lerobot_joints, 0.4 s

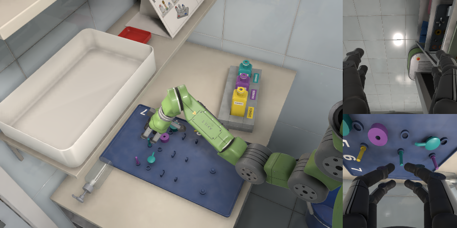R joints 5 12 42 69 151 116 35, 669 -205 927, 48 13 -87, -26 97 0, 16, tips 18 -16 146, 18 16 147, -18 16 146, -18 -16 146. L joints 23 -17 87 41 56 -143 124, 468 360 883, 0 0 -100, 0 -100 0, 126, tips 18 74 147, 18 -74 147, -18 -74 147, -18 74 147. Torso joints 661. Base. Camera 189 321 1873, 37 -52 -77, -86 -51 -7
{"right_j1.pos": 4.9, "right_j2.pos": 11.8, "right_j3.pos": 41.5, "right_j4.pos": 69.5, "right_j5.pos": 151.3, "right_j6.pos": 115.6, "right_j7.pos": 35.1, "right_grip.pos": 13, "right_thumb_x.pos": 18.4, "right_thumb_y.pos": -16.2, "right_thumb_z.pos": 146.4, "right_index_x.pos": 18.4, "right_index_y.pos": 15.9, "right_index_z.pos": 146.9, "right_middle_x.pos": -18.4, "right_middle_y.pos": 16.1, "right_middle_z.pos": 146.4, "right_ring_x.pos": -18.4, "right_ring_y.pos": -16.1, "right_ring_z.pos": 146.4, "left_j1.pos": 22.8, "left_j2.pos": -17.4, "left_j3.pos": 86.8, "left_j4.pos": 41.2, "left_j5.pos": 56.4, "left_j6.pos": -143.3, "left_j7.pos": 123.6, "left_grip.pos": 100, "left_thumb_x.pos": 18.4, "left_thumb_y.pos": 74.0, "left_thumb_z.pos": 146.6, "left_index_x.pos": 18.4, "left_index_y.pos": -74.1, "left_index_z.pos": 146.5, "left_middle_x.pos": -18.4, "left_middle_y.pos": -74.1, "left_middle_z.pos": 146.5, "left_ring_x.pos": -18.4, "left_ring_y.pos": 74.1, "left_ring_z.pos": 146.5, "t1.pos": 661.4, "forward.pos": 0.0, "left.pos": 0.0, "turn_left.pos": 0.0}

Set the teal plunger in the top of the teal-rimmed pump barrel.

{"right_j1.pos": 4.3, "right_j2.pos": 12.7, "right_j3.pos": 40.6, "right_j4.pos": 68.7, "right_j5.pos": 151.9, "right_j6.pos": 114.1, "right_j7.pos": 36.2, "right_grip.pos": 13, "right_thumb_x.pos": 18.4, "right_thumb_y.pos": -15.5, "right_thumb_z.pos": 146.3, "right_index_x.pos": 18.4, "right_index_y.pos": 16.1, "right_index_z.pos": 146.1, "right_middle_x.pos": -18.4, "right_middle_y.pos": 16.2, "right_middle_z.pos": 146.4, "right_ring_x.pos": -18.4, "right_ring_y.pos": -15.8, "right_ring_z.pos": 146.4, "left_j1.pos": 22.8, "left_j2.pos": -17.3, "left_j3.pos": 86.8, "left_j4.pos": 41.2, "left_j5.pos": 56.5, "left_j6.pos": -143.3, "left_j7.pos": 123.6, "left_grip.pos": 100, "left_thumb_x.pos": 18.4, "left_thumb_y.pos": 74.0, "left_thumb_z.pos": 146.6, "left_index_x.pos": 18.4, "left_index_y.pos": -74.1, "left_index_z.pos": 146.5, "left_middle_x.pos": -18.4, "left_middle_y.pos": -74.1, "left_middle_z.pos": 146.5, "left_ring_x.pos": -18.4, "left_ring_y.pos": 74.1, "left_ring_z.pos": 146.5, "t1.pos": 661.4, "forward.pos": 0.0, "left.pos": 0.1, "turn_left.pos": 0.0}
